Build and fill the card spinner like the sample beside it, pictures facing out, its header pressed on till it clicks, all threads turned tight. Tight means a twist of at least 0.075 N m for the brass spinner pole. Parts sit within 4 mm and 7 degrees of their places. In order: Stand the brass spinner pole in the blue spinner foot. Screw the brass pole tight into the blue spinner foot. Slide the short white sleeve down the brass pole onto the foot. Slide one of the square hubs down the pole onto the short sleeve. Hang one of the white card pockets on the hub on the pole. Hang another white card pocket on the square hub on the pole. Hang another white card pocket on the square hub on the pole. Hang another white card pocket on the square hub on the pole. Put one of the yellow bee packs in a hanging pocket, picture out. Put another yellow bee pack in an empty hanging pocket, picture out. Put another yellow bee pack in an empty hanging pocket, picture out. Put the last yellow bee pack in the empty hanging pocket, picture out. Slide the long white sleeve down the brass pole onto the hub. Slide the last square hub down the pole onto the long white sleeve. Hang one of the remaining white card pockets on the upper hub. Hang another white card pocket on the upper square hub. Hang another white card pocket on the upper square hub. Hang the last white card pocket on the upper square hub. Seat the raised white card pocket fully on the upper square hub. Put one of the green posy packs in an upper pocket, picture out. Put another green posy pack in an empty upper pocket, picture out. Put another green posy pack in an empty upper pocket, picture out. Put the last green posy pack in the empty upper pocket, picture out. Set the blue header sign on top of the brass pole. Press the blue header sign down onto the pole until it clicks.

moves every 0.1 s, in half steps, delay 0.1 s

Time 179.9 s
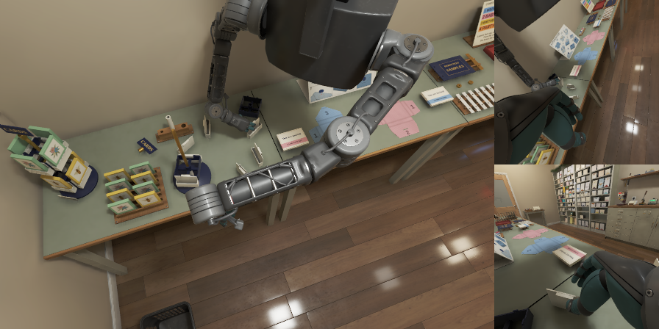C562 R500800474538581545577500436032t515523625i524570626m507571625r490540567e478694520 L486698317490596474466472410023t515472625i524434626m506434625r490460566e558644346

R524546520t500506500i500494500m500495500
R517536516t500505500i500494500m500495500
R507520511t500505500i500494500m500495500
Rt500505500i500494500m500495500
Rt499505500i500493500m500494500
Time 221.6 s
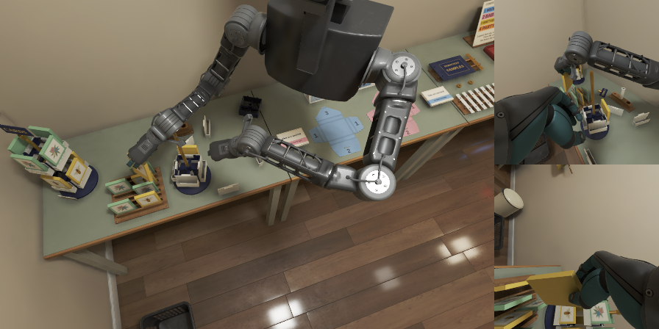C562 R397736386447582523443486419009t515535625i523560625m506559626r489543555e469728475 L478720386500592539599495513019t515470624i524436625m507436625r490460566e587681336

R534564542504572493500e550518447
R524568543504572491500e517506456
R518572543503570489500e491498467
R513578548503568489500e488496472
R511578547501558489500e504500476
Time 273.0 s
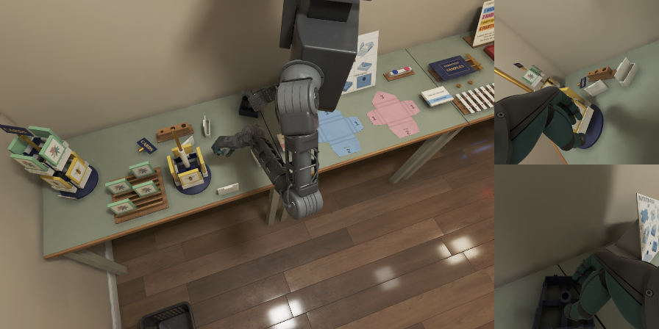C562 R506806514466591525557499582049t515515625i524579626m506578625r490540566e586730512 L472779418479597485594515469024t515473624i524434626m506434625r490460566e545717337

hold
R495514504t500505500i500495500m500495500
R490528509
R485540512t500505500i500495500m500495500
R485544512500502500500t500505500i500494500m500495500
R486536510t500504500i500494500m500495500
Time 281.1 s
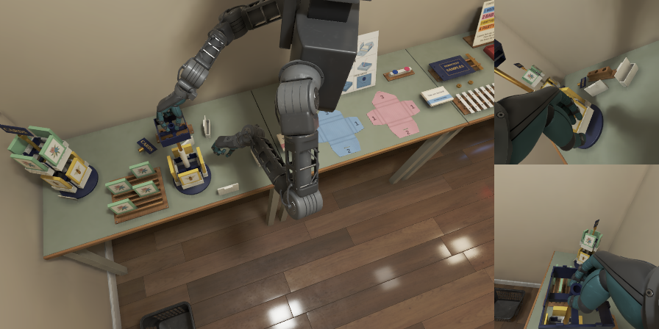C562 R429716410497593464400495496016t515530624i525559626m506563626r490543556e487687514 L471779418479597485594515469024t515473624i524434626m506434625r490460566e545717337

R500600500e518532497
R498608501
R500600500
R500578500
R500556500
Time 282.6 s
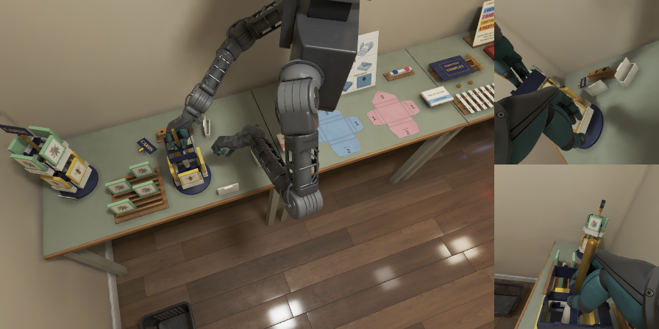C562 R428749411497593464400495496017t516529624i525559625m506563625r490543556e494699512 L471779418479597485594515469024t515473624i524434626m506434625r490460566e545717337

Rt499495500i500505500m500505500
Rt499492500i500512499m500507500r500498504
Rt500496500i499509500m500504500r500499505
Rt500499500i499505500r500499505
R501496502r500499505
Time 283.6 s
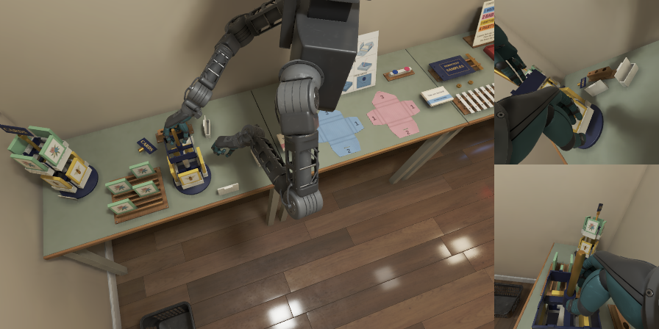C562 R428741414496593465400495496033t515523625i524571626m506571625r490540566e492696516 L472779418479597486594515469024t515473624i524434626m506434625r490460566e545717337

R445490581503506497500e497480544
R432536585501516498500e505496532
R428568580498524499500
R439596573494530500500
R447606566492532500500
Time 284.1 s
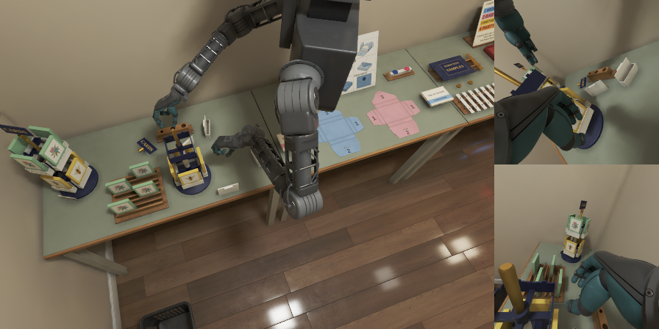C562 R414742433494594466400496506033t515523625i524571626m506571625r490540566e492694525 L471779418479597486594515469024t515473624i524434626m506434625r490460566e545717337

R465616561490534501500e527546486
R484622554488536501500e533548483
R510626551486540504500e546560487
R535622546483542507500e562568491
R562612543482544509500e576572498
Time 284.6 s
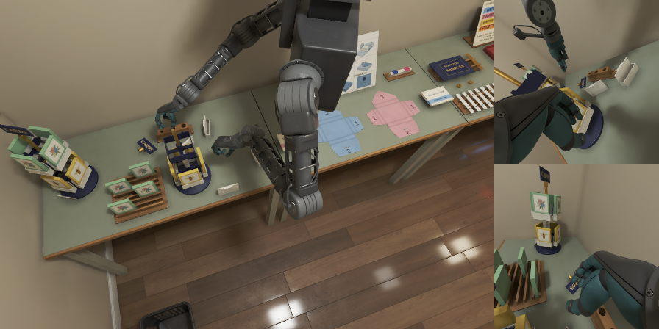C562 R407771449483590461407498536033t515523625i524571626m506571625r490540566e500706522 L471779418479597485594515469024t515473624i524434626m506434625r490460566e545717337

R575600538480542512500e581568501
R575584523484534511500e572556497
R562566514488524508500
R536542505493514506500
R516528500
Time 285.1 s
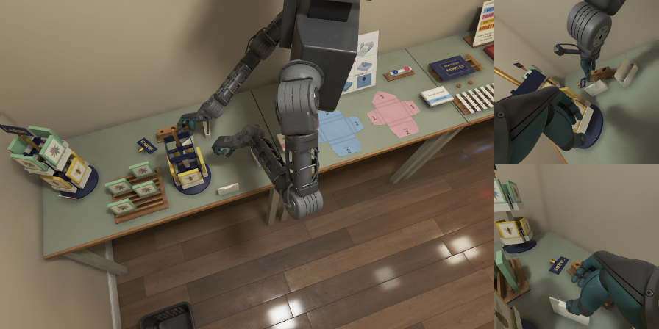C562 R422795457463582456422499563033t515523625i524571626m506571625r490540566e518721522 L472779418480597486594515469024t515473624i524434626m506434625r490460566e545717337

R503514495
R499508498
hold
hold
hold
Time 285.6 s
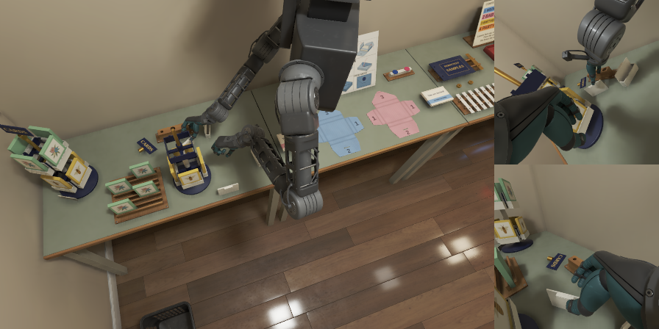C562 R425799457461581456424498565033t515523625i524571626m506571625r490540566e520723520 L472779418479597485594515469024t515473624i524434626m506434625r490460566e545717337

R491520490t500506500i500494500m500495500
R483540482
R479546475t500505500i500494500m500495500
R482538480t500505500i500494500m500495500e474488441
R489522489500502500500t500504500i500494500m500495500e480488464
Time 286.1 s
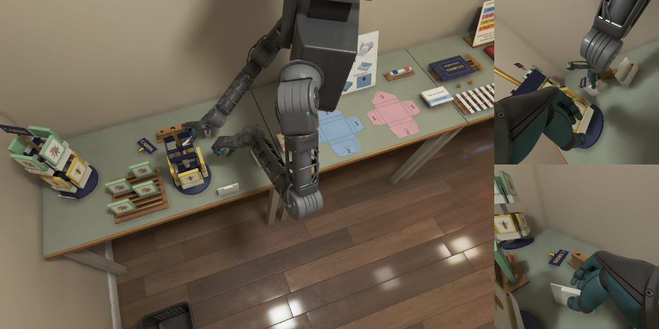C562 R421806453461581456424499565021t515529625i524564626m506565625r490540566e518722511 L472779418479597485594515469024t515473624i524434626m506434625r490460566e545717337

Rt500505500i500494500m500495500e490494486
Rt500503500i500494500m500495500
Rt500500499i500494500m500495500
Ri500493500m500495500
Rt500499500m500494500
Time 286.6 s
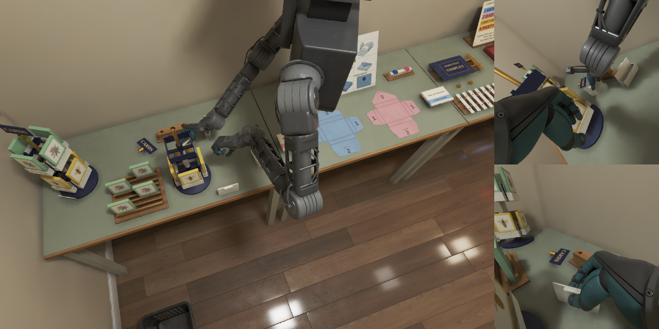C562 R420807452461581457424498565009t515532624i524555626m506557626r490540565e515721507 L471779418479597485594515469024t515473624i524434626m506434625r490460566e545717337

Ri499499499m500494500
Rt500505499i499496498m500499499r500500501
R502504501t501512497i499495498m500499498r500500499
Rt501518495i499495498m500497497r500500497
R502500501t501518494i499495498m500496497
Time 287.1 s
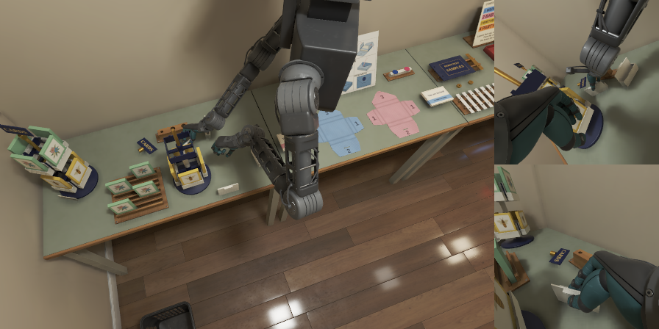C562 R420808452461581457424499565006t515530625i524550625m506553624r490540564e515721507 L471779418479597485594515469024t515473624i524434626m506434625r490460566e545717337

R502480501r500500497
R501456502t502513496i499497498m499497498r500500497
R495420497499500498500t502510497i499498499
R489394491501500496500t503511497r500501497e490488555
R480378481502498493500t503513496e474476542
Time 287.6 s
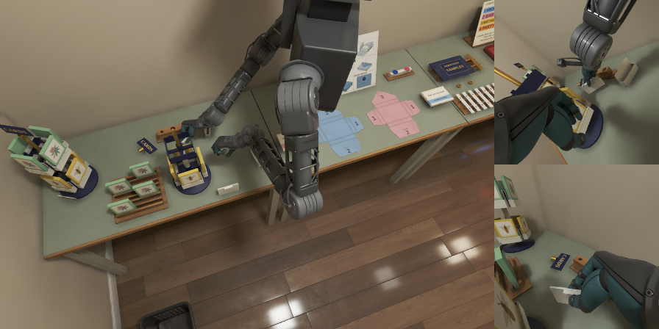C562 R420796451461581457425499566006t514531624i524550625m506553624r490540560e516721513 L472779418479597486594515469024t515473624i524434626m506434625r490460566e545717337

R472376474504494491500t503515496i499497499m500495498r500501497e461468525
R461380469505482488500t503516495i499496498e452460513
R453384463507472488500r500501498e441450506
R443388457508462490500e435440497
R441392450506456490500t503515496m499494497r499501499e434432487
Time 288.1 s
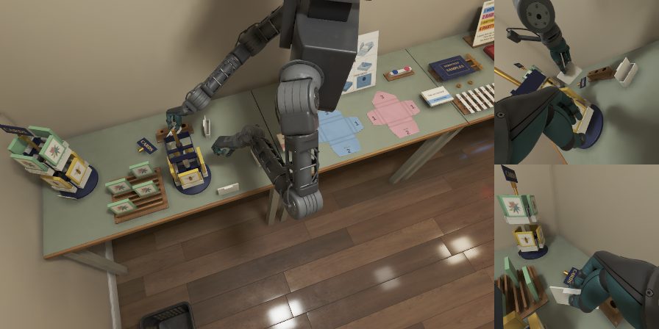C562 R412766444475586457416503555005t514532624i524550626m506554625r490542556e506712520 L472780418479597486594515469024t515473624i524434626m506434625r490460566e545717337

R443398443505450495500e438430477
R453402432501446498500e445432472
R471414417497438503500e453434471
R493424405491434505500e454426475
R517448404485434506500e462428481
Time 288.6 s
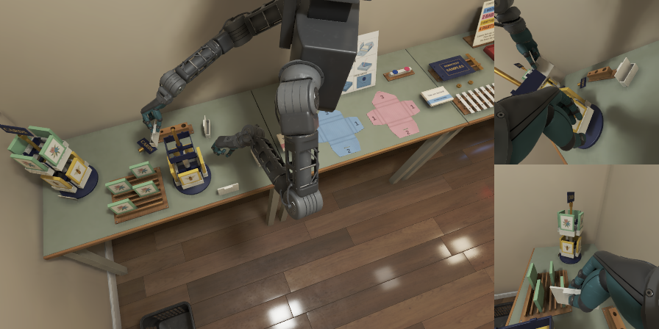C562 R402742426499587452401504510005t514532624i524550626m506553625r489543555e491695514 L471779418479597485594515469024t515473624i524434626m506434625r490460566e545717337

R536468410483440507500e476452480
R547498429485454504500e495490483
R550518447488470501500t503513496i499497498m500495497
R537524475492484500500t503511497i499498499m500496498
R522520490
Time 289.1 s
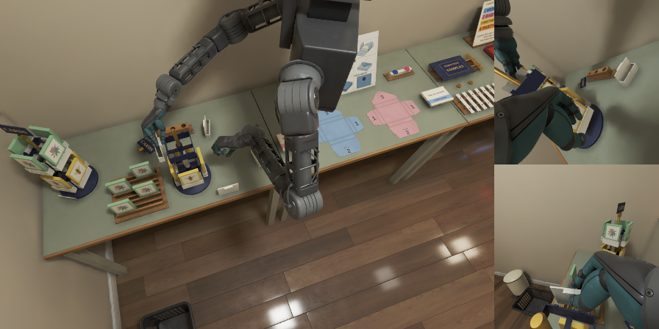C562 R412738407517582445405499470005t514532624i524550626m506553624r489543555e487687509 L472779418479597485594515469024t515473624i524434626m506434625r490460566e545717337

R510512499
R506508500i500498499
hold
hold
hold
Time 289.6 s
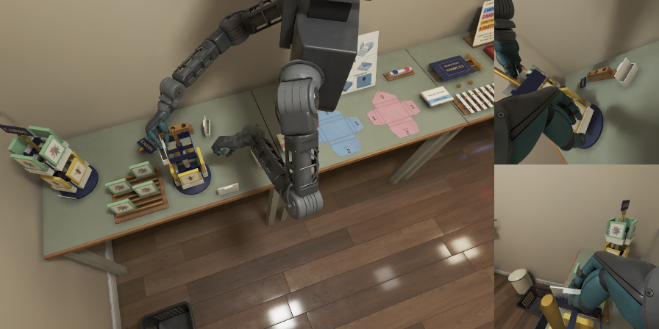C562 R414740407517581444405499469005t514531624i524550626m506553625r489543555e488689509 L472779418479597485594515469024t515473624i524434626m506434625r490460566e545717337

R502510501501504502500
R507520502501506502500
R509528502
R504528501
R500528500
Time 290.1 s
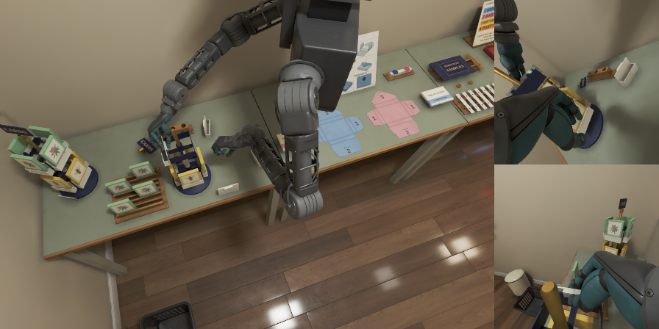C562 R415744407515581444404498471005t515531624i524551626m506553624r489543555e489691510 L472779418479597485594515469024t515473624i524434626m506434625r490460566e545717337

R500524500
R498514499501500502500
Rt502513496i499497499m500496498
R502508501t502514496m500495498
Rt502516495i499496498m500495497
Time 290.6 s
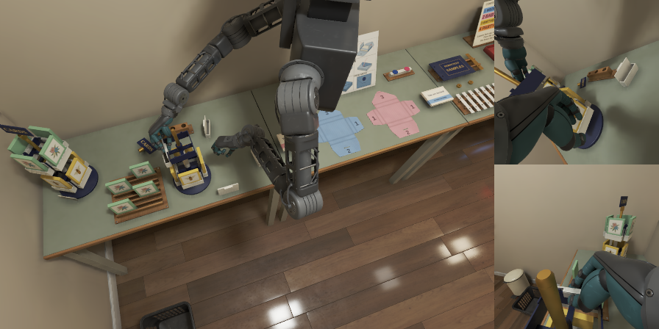C562 R414747407515582444404497471005t515531624i524551626m506553624r489543555e490692508 L472779418479597485594515469024t515473624i524434626m506434625r490460566e545717337

hold
R500500500500500500500
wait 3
R500500500
hold
hold
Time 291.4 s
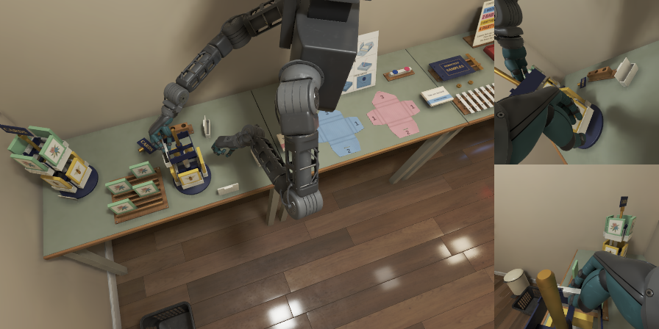C562 R414747407515582444404497471005t515532624i524551626m506553624r489543555e489692509 L472779418479597485594515469024t515473624i524434626m506434625r490460566e545717337

hold
Rt502515496i499497499 L499502502502500499500t500501500i500499500m500498500
Rt501507498i499498500m500498499 L490508517508498498500t500504500i500496500m500496500
Rt500499500i500501500m500501500 L480514534517492495500
Rt500498500i500502500m500502500 L465524563531486492500
Rt500496500i500504500m500504500 L452530583541480489500
Rt500494500i501512500m500508500r500498502 L442532599541478489500
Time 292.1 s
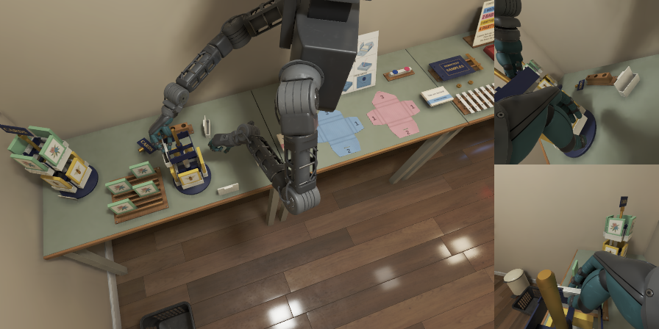C562 R414747407515582444404497471009t515530624i524553626m506554624r489543555e489692509 L467783427484599499596515478032t515477624i524430626m506430625r490460566e544721342

Ri499512500m500508501r501499506 L441532603536480488500e470546595
Rt500501500i499508500r501499505 L440530607530484490500e461540600
R499498502t500504500i499502500m500503501r501499505 L440528606526484489500e457534603
R497490511r500498506 L443526604522484488500e451524602
R494476522i500499499r500499508 L448524599519486487500e432512585
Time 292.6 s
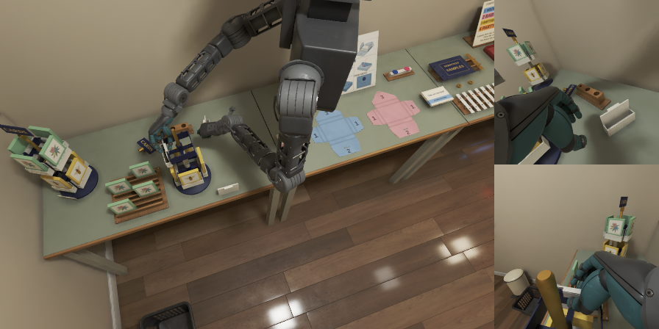C562 R414747407515582444404497471021t515528624i523564626m506563625r490541562e489692509 L451791455492596525600509498032t515477624i524430626m506430625r490460566e536732367

R488448532500504500500t500501500r500500504 L455522587515490488500e419500561
R485422535501506504500r500501500 L462520566512492491500e433496549
R486400526504508505500 L477516544505494495500e462496537
R489390511506508507500 L490514525
R495390495504506505500 L496510509499500498500
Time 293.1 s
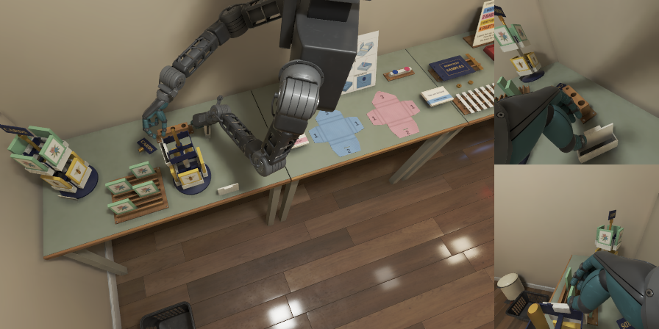C562 R411729414510583445403495475019t515529624i523564625m506564625r490541566e487687518 L442796473497594535600501506032t515477624i524430626m506430625r490460566e520733383

R503398487501500502500 L499504502
R510416485497494497500
R512434484496490493500e491470498
R509456489496492493500e493476498
R506472492496494495500
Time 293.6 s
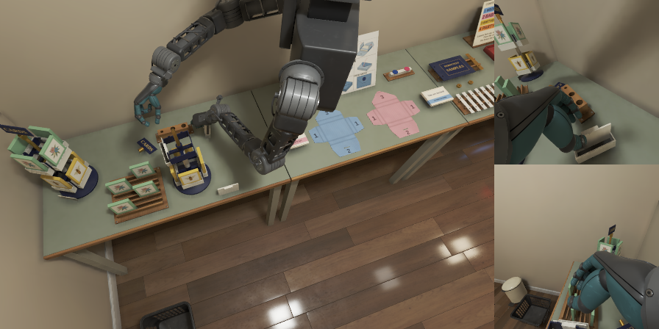C562 R413707411512582444404496473019t515529624i523564625m506564625r490541566e484678519 L442797474498594534600500506032t515477624i524430626m506430625r490460566e519733385

R503488497
L500500500
hold
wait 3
R500502500
hold
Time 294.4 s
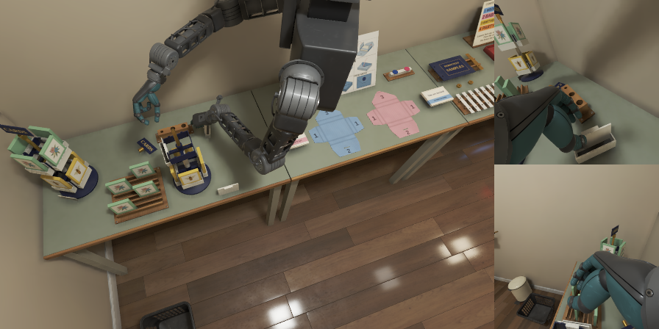C562 R413705411515581444404497471019t515529624i523564625m506564625r490541566e483676519 L442797474498594534600500506032t515477624i524430626m506430625r490460566e519733385

hold
hold
L500522508t500495500i500506500m500505500
L502544514501500502500
L503552518i500506500m500505500
L502542514t500496500i500506500m500505500
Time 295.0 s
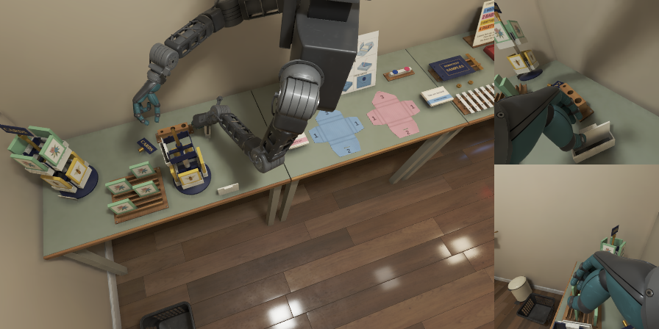C562 R413705411515581444404497471019t515529624i523564625m506564625r490541566e483676519 L442801475497594535600500506024t515473624i524434626m506434625r490460566e519733388

L498524509i500506500m500505500
Lt500497500i500506499m500505500
Lt500497500i500506499m500505500
Lt500496500i500506500m500505500
Lt500496500m500505500
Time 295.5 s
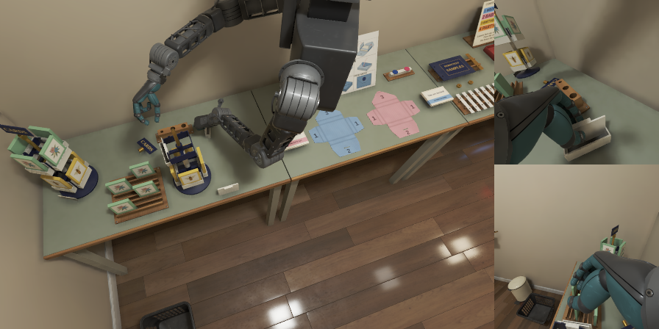C562 R413705411515581444404497471019t515529624i523564625m506564625r490541566e483676519 L442807477497594535600501506012t515469624i524443625m506441625r490460566e519732392

Lt500498500i500502500m500505500
Lt500499500m500501500
Lt501493498i499504498m500502498
Lt501488496i498506498m500504497r500500497
Lt502484495i498508497m499506497
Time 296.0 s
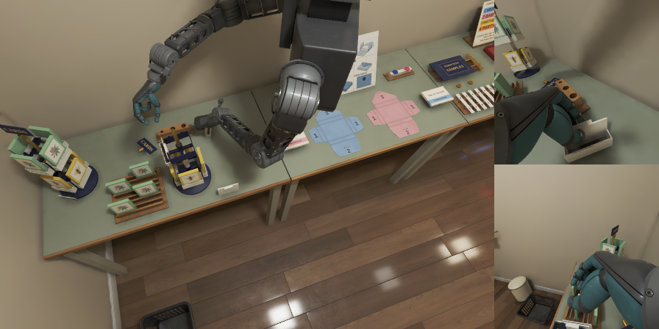C562 R413705411515581444404497471019t515529624i523564625m506564625r490541566e483676519 L442807477497594535600501506007t515467625i524446625m506445625r490460566e519732392

L500496500r500500497
L502478499r500500497
L505456496500498500500
L524430481498492501500r500500497e525508462
L544410465496488501500e529506440
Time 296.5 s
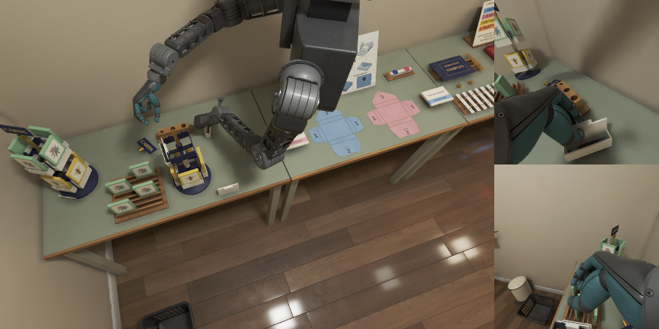C562 R413705411515581444404497471019t515529624i523564625m506564625r490541566e483676519 L442803477497594535600501507005t515466624i524446625m506445625r490460561e520733390

L558404445496482501500r500499497e532502427
L554404433496480501500e539500431
L547408423498480499500e557500443
L540408417498480499500r500499499
L526406412499482498500
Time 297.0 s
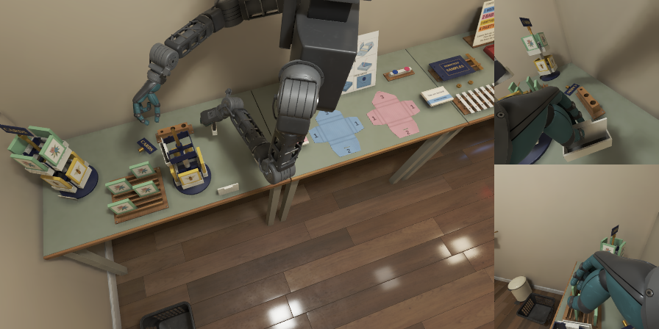C562 R413705411515581444404497471019t515529624i523564625m506564625r490541566e483676519 L454779463491595531598502521005t515466624i524446625m506445625r490459557e530733374

L515406409499486498500
R500500500 L502408406499490498500r500499499
L493408406499492498500e504480439
L483408405501492496500e492478440
L474412405501492496500e487478445
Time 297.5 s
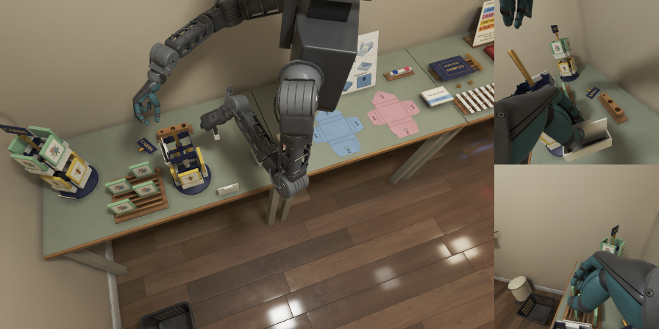C562 R413705411515581444404497471019t515529624i523564625m506564625r490541566e483676519 L458756440489595530595501532005t515466624i524446625m506445625r490457556e538730359

L463420409503494497500e483478451
L456432415503494497500e478478456
L451456426
L451484443501498498500
L464506466
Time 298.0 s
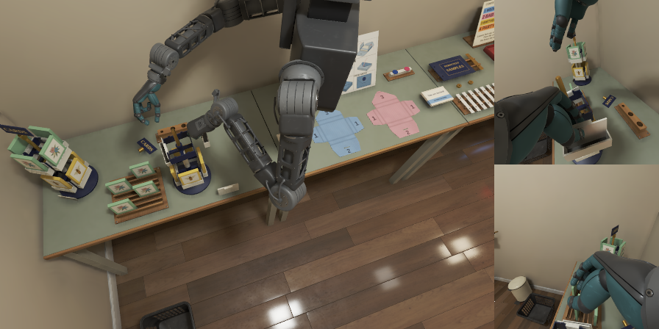C562 R413705411515581444404497471019t515529624i523564625m506564625r490541566e483676519 L449737418490594532593497537005t515466624i524446625m506445625r490457556e534724347

L479514483
L490512494
hold
hold
hold
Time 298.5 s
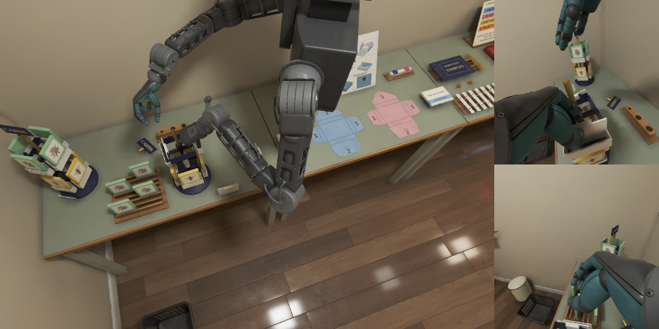C562 R413705411515581444404497471019t515529624i523564625m506564625r490541566e483676519 L444739413491594532593496537005t515466624i524446625m506445625r490457556e533723345

L495506497502496501500
L490512494502492501500
L488518493502490501500
L490518494502492501500
L495524497
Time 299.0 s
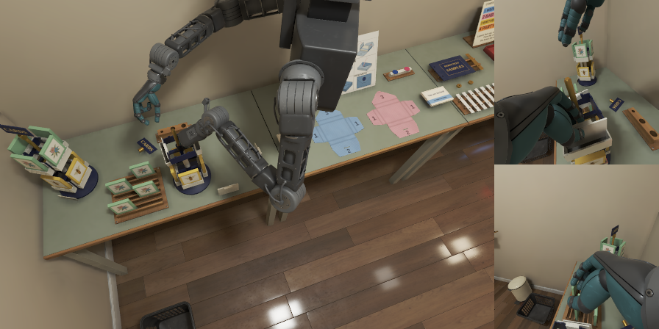C562 R413705411515581444404497471019t515529624i523564625m506564625r490541566e483676519 L442741412488593533591497542005t515466624i524446625m506445625r490457556e534723346

L500526500
L502524501
L502520499
L500512500t501486495m500506497
L500504500
